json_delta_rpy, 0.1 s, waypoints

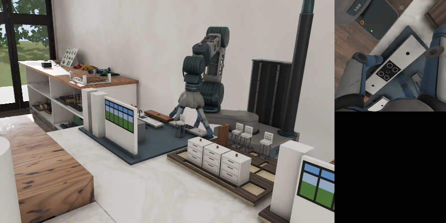R 356 -67 27, 0 -3 -100, 100 -5 0, 57, tips 0 -38 158, 124 0 138, 0 38 158, -124 0 138. Base. Camera 1131 688 404, -63 -73 -28, -76 65 3

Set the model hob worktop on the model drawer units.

{"arm": {"position": {"x": -0.1, "y": 0.0, "z": 0.8}, "rotation": {"roll": 0.0, "pitch": 0.3, "yaw": 0.1}, "grip": 0.28, "thumb": {"thumb_x": 0.0, "thumb_y": 7.1, "thumb_z": 0.0}, "index": {"index_x": 0.2, "index_y": 0.0, "index_z": -0.4}, "middle": {"middle_x": 0.0, "middle_y": -6.0, "middle_z": 0.0}, "ring": {"ring_x": 1.7, "ring_y": 0.0, "ring_z": 1.3}}, "base": {"forward": 0.1, "left": 0.0, "turn_left": 0.0}}
